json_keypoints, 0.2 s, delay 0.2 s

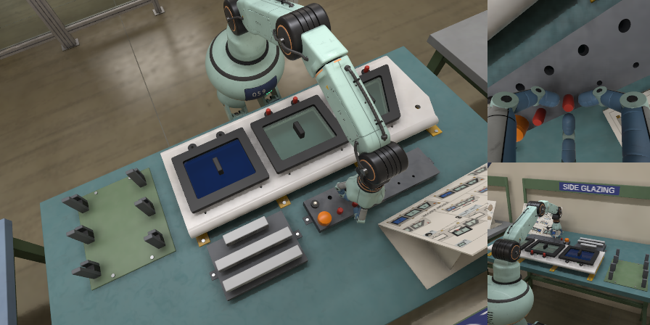R 643 2 34, 0 0 -100, 88 48 0, 29, tips 0 -22 133, 20 11 133, -19 11 133. Base. Camera 809 -328 866, -46 11 -88, 43 90 -11
{"arm": {"points": [643.1, 1.8, 153.8, 621.6, -9.8, 33.9, 664.4, 13.4, 33.8], "thumb": [0.0, -22.1, 132.5], "index": [19.6, 11.5, 132.8], "middle": [-19.2, 11.1, 132.8]}, "base": [0.0, 0.0, 0.000]}

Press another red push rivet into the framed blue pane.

{"arm": {"points": [642.4, 1.0, 153.8, 626.2, -7.8, 33.8, 658.8, 9.9, 33.8], "thumb": [0.0, -16.1, 132.5], "index": [14.6, 8.5, 132.8], "middle": [-14.2, 8.1, 132.8]}}
